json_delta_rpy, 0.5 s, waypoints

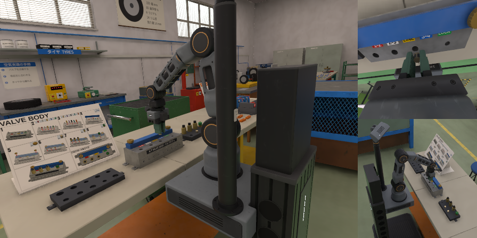R 395 10 978, 1 -2 -100, 2 -100 2, 14. Base. Camera -321 617 1262, 67 -70 -24, -73 -68 -7

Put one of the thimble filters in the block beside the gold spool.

{"arm": {"position": {"x": -7.2, "y": 115.4, "z": -8.2}, "rotation": {"roll": 0.2, "pitch": 0.3, "yaw": 0.1}, "grip": 0.00}, "base": {"forward": 0.0, "left": 0.0, "turn_left": 0.1}}
